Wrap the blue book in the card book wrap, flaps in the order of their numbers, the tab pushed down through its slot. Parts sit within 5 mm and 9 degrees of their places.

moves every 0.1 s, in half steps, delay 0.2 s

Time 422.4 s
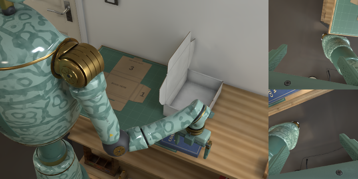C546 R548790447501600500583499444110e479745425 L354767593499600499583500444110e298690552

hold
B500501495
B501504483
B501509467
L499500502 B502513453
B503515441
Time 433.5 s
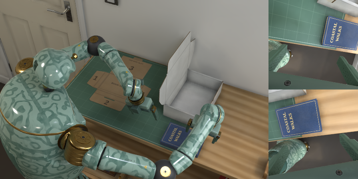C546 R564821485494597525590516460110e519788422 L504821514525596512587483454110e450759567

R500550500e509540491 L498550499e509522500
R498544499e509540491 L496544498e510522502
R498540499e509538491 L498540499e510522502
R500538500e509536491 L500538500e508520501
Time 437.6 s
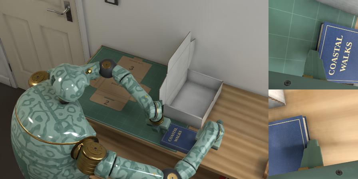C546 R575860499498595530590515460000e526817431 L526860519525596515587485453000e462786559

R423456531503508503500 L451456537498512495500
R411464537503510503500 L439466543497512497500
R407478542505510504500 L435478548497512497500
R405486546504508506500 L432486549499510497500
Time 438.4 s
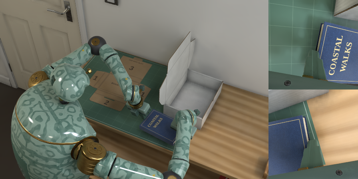C546 R547852510502595530584514448000e526814426 L501852537527596511580485442000e448773585

R401492546504508506500 L429492547499510497500
R404492545504508506500 L431494548499510497500
R406494548503506503500 L434494550497510497500
R407494551503504503500 L434494554496508498500
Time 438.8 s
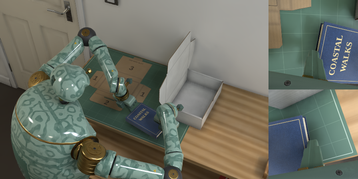C546 R529851519505595530579514441000e527814431 L485851549528596509575484436000e435771599

R413492558505504504500 L437494558498508499500
R420494563505504504500e499504581 L441494559
R425494572e493504589 L445494565497504497500
R431494577e488500591 L450496570
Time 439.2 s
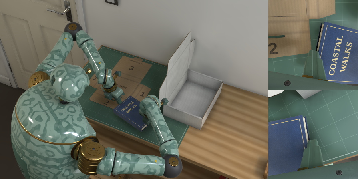C546 R512851530506595530576515437000e528812443 L470850562528596507571485431000e417772611

R438492582e482498590 L453496571
R441494583e476502590 L455496572
R450494589504494502500 L459496572499496497500
R456494594504488502500 L464496572499492497500
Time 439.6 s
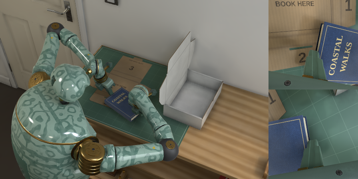C546 R500850545506595529576515436000e526812462 L459850578528596506570484431000e393778620

R466494601505484504500 L468496571498486499500
R475494607505480504500 L474496569499482497500
R482496610503476503500 L479498567499480497500
R487498614503474503500 L483500567497476497500
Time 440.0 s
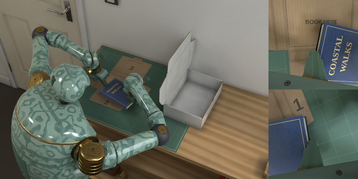C546 R494850565504595530580515442000e519811481 L451850595527596509576484437000e373785620

R487506613505476504500 L488508567498476495500
R486516601505478502500 L490518561500480496500
R484526570505484502500 L497524542
R483528538 L501528522499496497500
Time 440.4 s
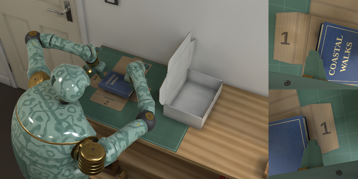C546 R494852588498596529589515456000e505811499 L446852610526596513585484450000e363790619

R484516517 L504516506
R485500509 L505502498
hold
hold
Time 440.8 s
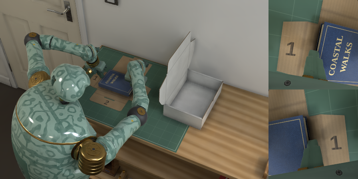C546 R494857595497595530591515460000e495812506 L445857615525596514587485453000e361792618

R487504501 L505506489
R484512497 L505512485
R486510498 L506508487
R486500502
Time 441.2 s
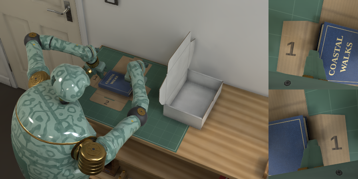C546 R494859595497595530591515460000e495812506 L445858615525596514587485453000e361793618

hold
hold
R485496504 L505500493
R486498502 L505502493
R491496500 L500500496499500497500
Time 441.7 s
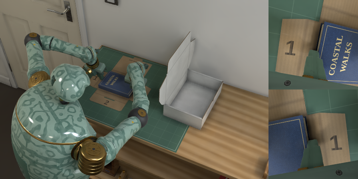C546 R494860594498595530591515460000e496813506 L445859614525596515587485453000e361793619

R498492499 L494496499
R502492496 L490496502
R508492492 L489494506498500499500
R518486488496500500500 L474488519494500508500
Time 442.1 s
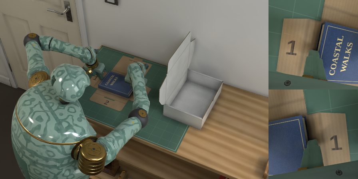C546 R494860594496595531591516461000e496814505 L444859615525596514587484454000e360793618

R526476485492502499500 L458482536489498519500
R530468481488502497500 L446476548484498526500
R534468478488502497500 L445472550483500529500
R528472482490502498500 L454476539487500525500
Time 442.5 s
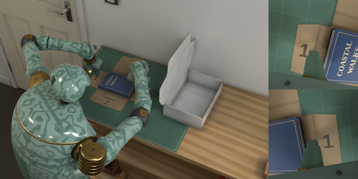C546 R498856591497596527590514460000e498812505 L437857620516598509589489455000e357794617

R519480487492502499500 L468482527492500518500e505488504
R507490494 L483490514496500509500e505488504
R501496498 L494496504
hold
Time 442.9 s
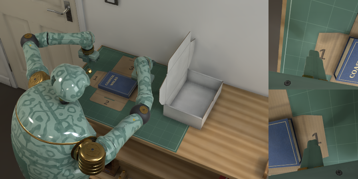C546 R504851588498598521590510458000e498807505 L429852628501600500590499455000e357793617

hold
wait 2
R501500498
R503500497 L503500497 B500501500
R505498493 L505500493 B499503500
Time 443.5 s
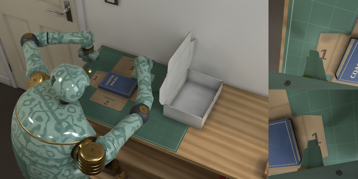C546 R504851588498598521590510458000e498806505 L429852629501600500590500455000e357792617

R508498492 L508498492 B498505501
R509498491500502500500 L510498491 B498506501
R512498488 L513498490 B498507501
R517500486 L516498488 B498508501
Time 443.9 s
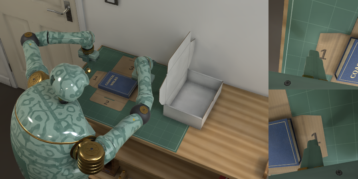C546 R504851588498598521590510458000e498807505 L429852628501600500590500456000e357791618

R518500484 L518498484 B497510502
R519498482 L521500483500502500500 B497511502
R520498480 L521500483 B496512502
R525500478 L524498480 B496513502
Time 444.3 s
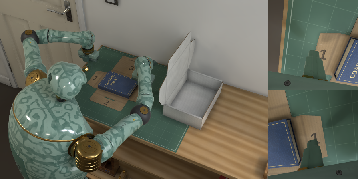C546 R504851588498598521590510458000e499808505 L429852628500600500590500456000e357790621

R523500477500502500500 L527498479 B496513502
R526498476 L527498479 B496514503
R528500475 L527498479500502500500 B495515503
R527498475 L529498478 B495516502
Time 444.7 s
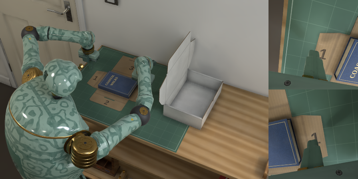C546 R504851588499598521590510457000e498809505 L429852628500600500590500456000e357787626

R527498475 L530500476 B495516502
R529500474500502500500 L530498476 B496516503
R529500474 L530498476 B495516503
R528498475 L529498478500502500500 B495515503
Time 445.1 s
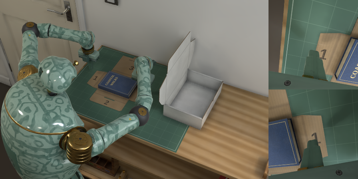C546 R504851588498598521590510458000e497810506 L429852628500600500590500456000e357785631

R527498475 L528498477 B495515503
R527500475 L529498478 B496515502
R528500477500502500500 L529500480e530488500 B496515502
R525498478 L526500481e531486499 B496514502
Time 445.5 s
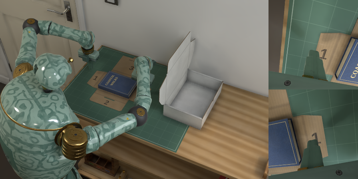C546 R504851588498598521590510458000e495810506 L429852628500600500590500456000e358783636

R523498477 L524498480498502499500 B496513502
R520498478 L522496481 B496512502
R519500482 L521498483 B496511502
R518500484 L517500486 B497510502
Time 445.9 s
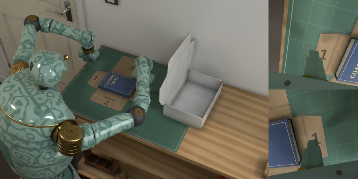C546 R504851588498598521590510458000e493811506 L429852629500600499590500456000e359780640

R515498485500502500500 L516500488 B498509502
R514498489 L514498489 B498508501
R510498491 L511498490 B498506501
R508498492 L508498492 B498504501
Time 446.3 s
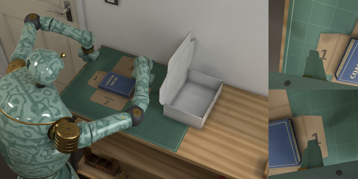C546 R504851588498598521590511458000e491811507 L429852629500600499590500456000e359779643

R505498493 L507498494 B499503501
hold
R501500498
hold
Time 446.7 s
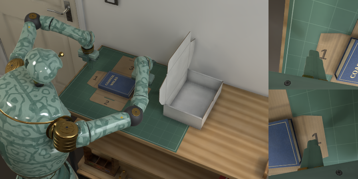C546 R504851588498598521590510458000e490811507 L428852629500600499590500456000e360779643

hold
hold
R513508490489500500500 L498514504
R530520483479502497500 L498528505
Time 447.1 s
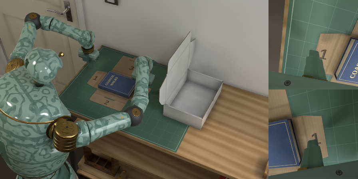C546 R504851588498598521590510458000e490812507 L429852629500600499590500456000e360779644

R538532479473502497500 L498538505502502501500
R537536477473502497500 L497540503
R523534484483500499500 L497532501
R510530493494500499500 L498522499
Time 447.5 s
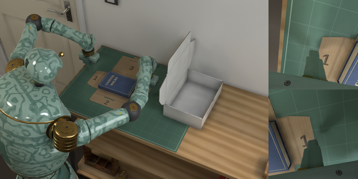C546 R510856585499600505590503456000e488810512 L428859630499600500590500455000e360782644

R502524496 L500518500
R498516499 L500514500
R500508500
L498502499
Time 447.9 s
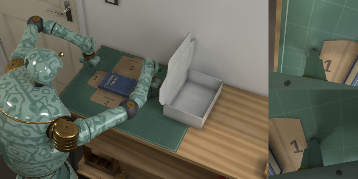C546 R512862583499600500590501455000e485811516 L428864630500600500589500455000e361785645

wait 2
R495500502 L503502497
R491500505 L509500495
R489500504500500500500 L511500494
R490500502 L509500495
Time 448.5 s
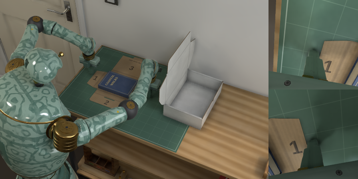C546 R512863583500600500590500455000e485811516 L428864630499600500589501455000e362785645

R492498503 L506498496
R492496503 L506496496
R492492503 L506492496
R492490503 L504490495
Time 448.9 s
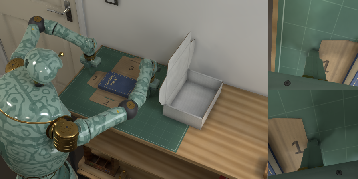C546 R511863583501600500589499455000e485811516 L429864629499600500589501455000e363785644

R491490505 L504488495
R491488505 L504486495
R489484504 L507484494
R489484504 L507482494
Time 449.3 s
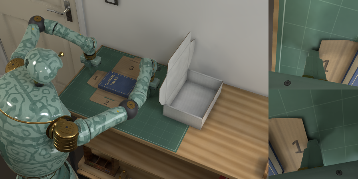C546 R511862583501600500589499455000e485811516 L430863629499600501590502455000e363784644

R491488505 L507486494
R491494505
hold
hold
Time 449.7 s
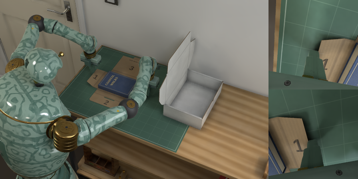C546 R510859583501600499589499455000e485809516 L430860629499600501590502455000e363783644

hold
R489498506 L502496496
R472498505 L485496494
R451498502 L464498493
R435498499 L449498493
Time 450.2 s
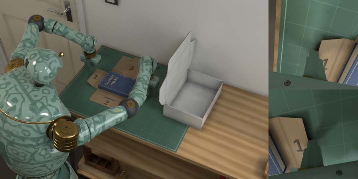C546 R510858584501600499589499455000e485809516 L430860629499600501589502455000e363783644

R429500497 L442498492
R429500497 L440498491
R431500498 L443498490
R441500500 L455500493
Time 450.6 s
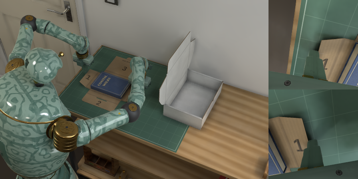C546 R498858583501600500589498455000e487811513 L418860628499600501589501455000e353784645

R456500500 L470498493
R473500501 L491492491
R484500502 L507484490
L516478488
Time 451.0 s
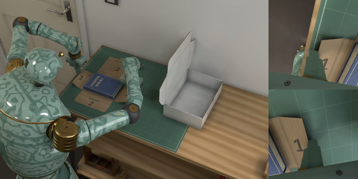C546 R489858582502600499589498455000e488812511 L409860628499600501589501455000e342786644

L522478486497500497500
L524482485495500491500
L524488485490500483500
L526500485485500474500
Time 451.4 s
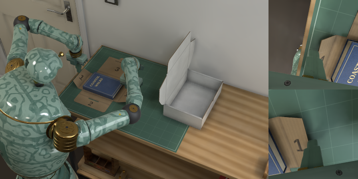C546 R489858582502600499589498455000e488812511 L412855626500600501589500455000e344784644

L525510487484500467500
L518516488483500464500
L512516492485500469500
L511504494491500481500
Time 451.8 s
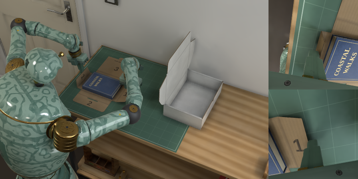C546 R488859583500600500589500455000e488812511 L417855623516598492588482456000e339787644

L515488491
L520482489
L525484487
L529488484501500503500
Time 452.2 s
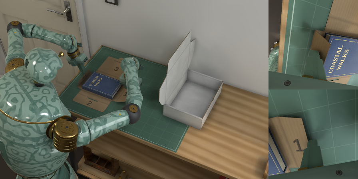C546 R488859583500600500589500455000e488812511 L420856621531594485584466458000e333791643

L531494483504500506500e551474507
L531500485506500511500
L528506486509500515500
L523510488509500519500
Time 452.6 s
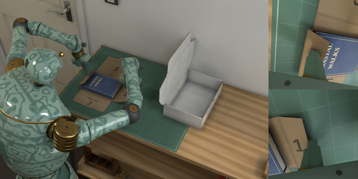C546 R488859583500600500589500455000e488812511 L427854618527595487585470457000e342787645

L518510488509500519500
L510512493507500514500
L502514496505500509500
L498512499
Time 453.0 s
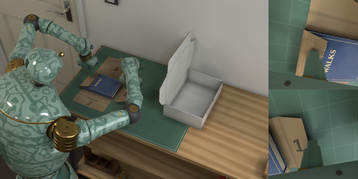C546 R488859583500600500589500455000e488812511 L432856616514599493588484456000e357782644

hold
hold
R496500500 L498510499
R493498501500502500500 L498512499
R490492502
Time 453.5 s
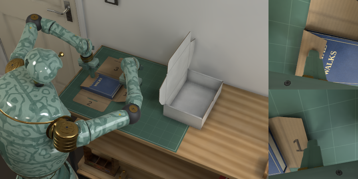C546 R488858583500600500589500455000e488812511 L432857616511599495589488456000e361781644

R487484505
R481480509
R475480511
R470482513504498511500
